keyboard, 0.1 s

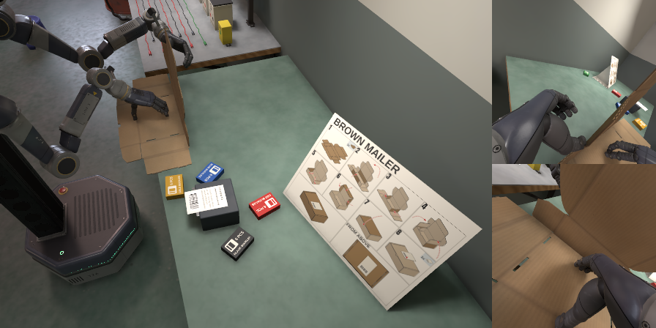R -376 824 940, 3 100 1, 94 -3 34, 96, tips 16 -12 122, 21 106 124, 4 106 125, -13 106 122, -28 104 102. L -276 717 1127, 3 46 -89, -100 0 -4, 46, tips 14 -14 124, 21 -75 125, 4 -75 125, -12 -76 122, -28 -77 110. Base. Camera 838, 0 77 64, 100 0 0

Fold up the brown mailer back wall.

R> x9 L> d1 f1 w23 q1 x1
